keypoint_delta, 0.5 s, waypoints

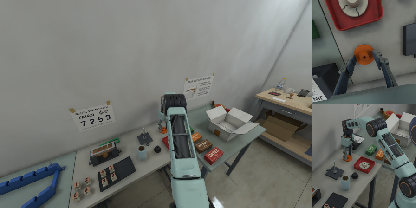R 69 659 699, -1 100 -1, -87 -2 -49, 58. Base. Camera 1541, 0 50 86, 100 0 0

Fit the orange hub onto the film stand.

R500500500449499471551501528
